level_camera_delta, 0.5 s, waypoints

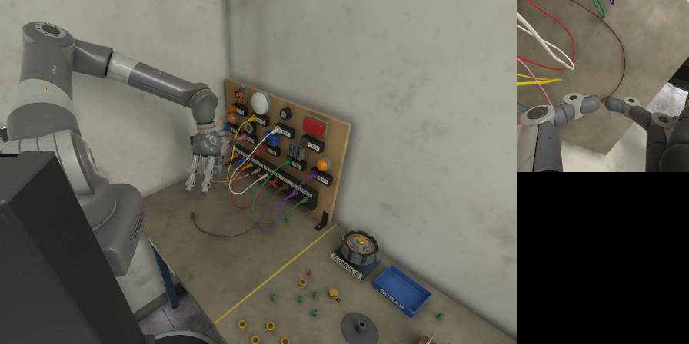R -162 597 820, 6 99 -14, -31 -11 -95, 6, tips 0 -16 158, 30 125 156, 0 13 160, -30 122 160. Base. Camera 798, 0 58 82, 100 0 0

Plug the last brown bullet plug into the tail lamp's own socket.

R457542507511564513501t500500500i500500500m500500500r500504496 B500500500
